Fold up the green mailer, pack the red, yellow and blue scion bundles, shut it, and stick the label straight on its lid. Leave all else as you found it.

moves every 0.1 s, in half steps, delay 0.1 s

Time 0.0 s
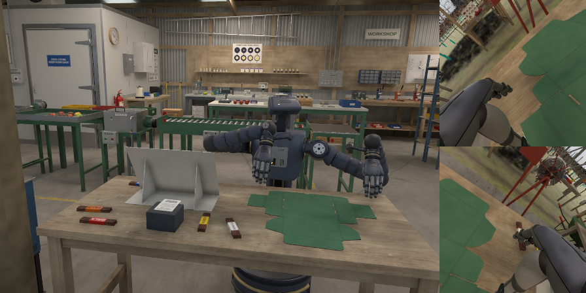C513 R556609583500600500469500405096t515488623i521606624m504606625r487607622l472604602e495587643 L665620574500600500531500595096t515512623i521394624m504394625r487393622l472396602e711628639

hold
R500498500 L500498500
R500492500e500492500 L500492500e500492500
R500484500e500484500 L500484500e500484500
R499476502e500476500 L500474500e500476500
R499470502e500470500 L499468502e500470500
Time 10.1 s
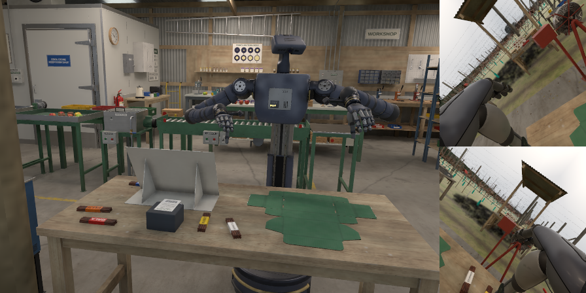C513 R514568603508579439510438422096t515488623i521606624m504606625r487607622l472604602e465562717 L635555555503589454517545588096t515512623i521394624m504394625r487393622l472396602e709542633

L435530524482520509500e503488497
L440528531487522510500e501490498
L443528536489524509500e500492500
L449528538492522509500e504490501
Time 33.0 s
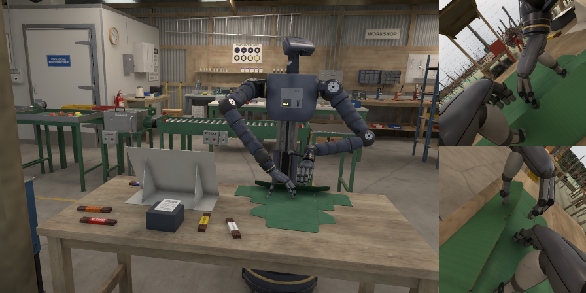C513 R584647627502600498598498479096t516491624i521601625m505603625r487601622l472600605e514542660 L609634635482590460537544582052t516486625i521420625m504419625r488419622l473417609e707583676

Rt499500500 L503486534506500500500t500492499i500504500
Rm500508501 L503500534523490491500t500486497i500509499m500505499r500504500l500504500
Rt498501500m500507501 L500506531532486487500t501487497i500508499m500505499r500507500l500507500e478510492
Rm500507501 L498508530534486487500t501496500i500503500m500502500e473512488
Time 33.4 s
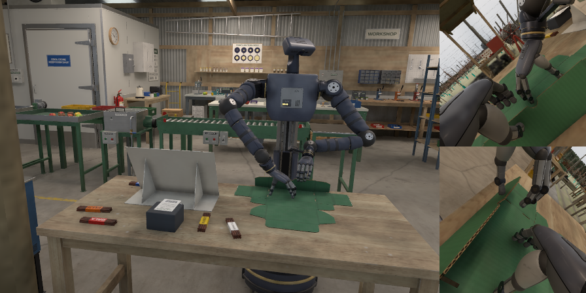C513 R584647627502600498598498479095t516492624i521601625m505603625r487601622l472600605e515542660 L610632642486594468536535587036t515476623i521427625m504424625r488422622l473421609e707584677

Rm499506501 L495512525533488489500t500500501i500502500m500503500r500507500l500507500e471512491
Rt498501500 L492514522530492489500t500500501i500502500m500503500r500506500l500505500e469512490
Rm499505501 L489516517529494490500t500497500i500503500m500504500l500504500
L483516511531498492500t500495499i500504500m500504500r500503500l500503500
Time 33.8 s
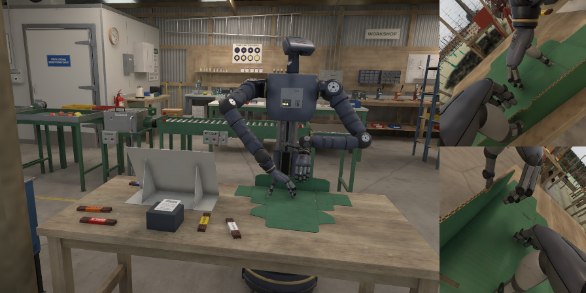C513 R584647627502600498598498480096t516491624i521601625m504603625r487601622l472600605e514542660 L609635649497600493530508595029t515473624i521431625m504428625r488432622l473429609e700587674

Rt498502500m500505501 L479516506529500493500t500494499i500504500m500504500r500503500l500503500
Rm500504501 L481518504526500493500t501493498i500505499m500504499r500503500l500503500
Rt498502501 L483522504522500495500t501492498i500505499m500504499r500503500l500503500
Rm500503501 L490526502517500496500t501493498i500505499r500503500l500503500
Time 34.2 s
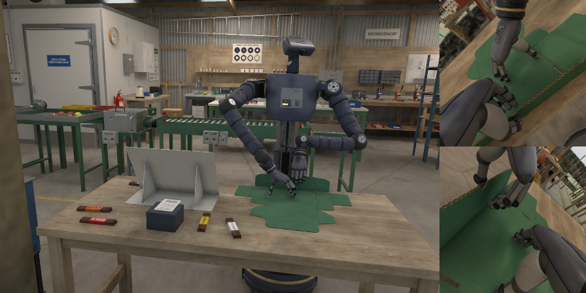C513 R584647627502600499598498480096t515491624i521601625m504603625r487601622l472600605e514542660 L605639652502599512530488595016t516466622i521436624m504433624r488435622l472433609e693588672

Rt498503501 L497530497510500495500t500494499m500503500
Rm500502502 L498532496507500495500t500494499i500504499m500503500r500502500l500502500
R495520503t497503501 L498528496t500493498i500504499m500503500r500502500l500502500
R488514505503500503500t498505501i500497500m500497501r500497500l500499500 L500520494503500497500m500503500r500503500l500503500
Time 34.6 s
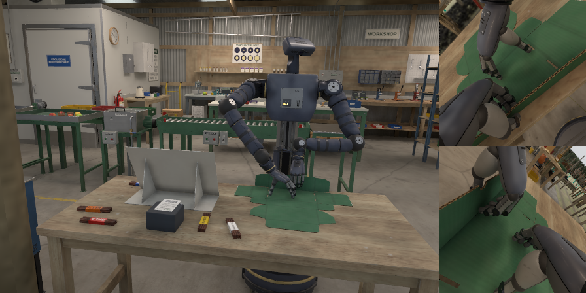C513 R584647628502600498598498480095t515492624i521601625m504603625r487601622l472600605e514542661 L604645653505598518529481594006t516460621i521441623m504437624r488438622l472436609e691590672

R467496509503500497500t500510502i500495501 L501512496t501493498i500503500m500503500
R443476512499500492500t501520503i500490502m500491500r500495500l500498501 Lt501491497i500504499m500503499r500502500l500502500
R430458512499502486500t502527501i499486502m500492500r500497500 Lt500490497i500506499m500503499r500502500l500502500
R433448514499502483500t501518500i499490501r500498500 Lt500489496i500507498m500503499r500502500l500502500
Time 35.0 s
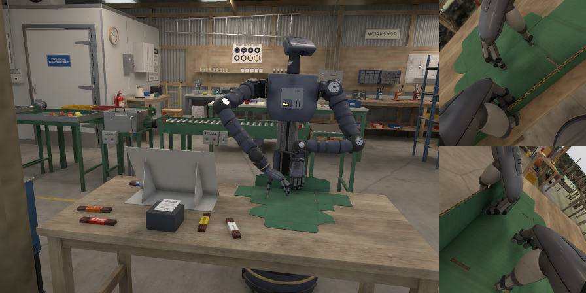C513 R574642630508600498597491479065t515513628i521590627m504596626r488597622l472596607e502542669 L604646652506598518529481594002t516458621i521442623m504441623r488441622l472439609e690590672

R437448515496502483500t501511499i500494500m500496500r500498500l500499500 L500506500t501488496m500503500l500502500e501496496
R442450516496502483500t500479497i501508497m500496499r500495500l500496502 L500512500t501487495i499509497m500503500r500502500l500502500
R450454526496504481500t499481498i501508498 L502516501t502485494i499510497m500503500l500502500
R462458539495506478500t499492498i500497499m500491500r500490500l500493501 L502518501t502483493i499510497r500502500l500502500
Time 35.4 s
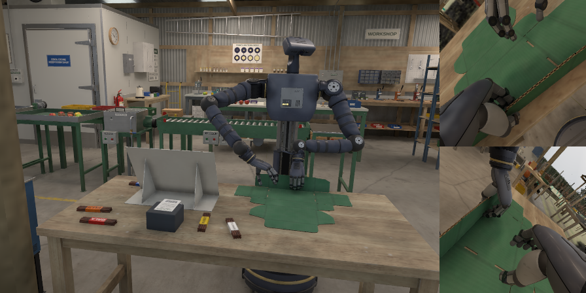C513 R564632633519598495595480478063t516512626i521589626m504591625r488593622l473592608e490541682 L604646652505598518529481594000t516458621i521444623m504443623r488443622l472441609e690589671

R482464561495508472500t500498499i500497500m500497501r500496500l500498501 Lt502481492i500510497m500502500
R500468578493510468500t500499499m500497500r500498500l500498500 Lt502480491m500502499r500502500l500501500
R510470590491512467500t500500499i500501500m500499500r500499500 Ll500501500
R515472594489512467500t500509500i500496500m500497499r500497500l500496500
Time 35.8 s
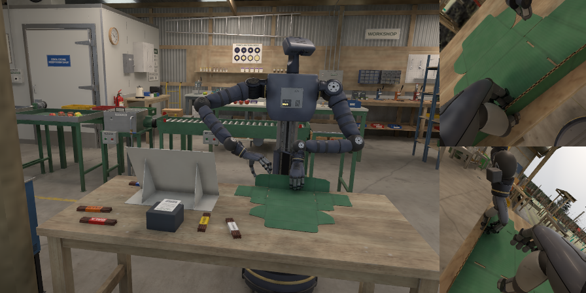C513 R562623650542590486586456473066t515506624i521588626m504586625r488587622l473587610e478546709 L604647651505598518529482594000t516458622i521445623m504445623r488445622l472443609e690589672

R518474594489512467500t500504500i500497500m500498500l499500499
R517482588490512468500t500502500i500497500m500498500r500497500l499501499
R515506565493510474500t500503500l499502498
R515534541496506483500t500509500i500497500m500497500r500499500
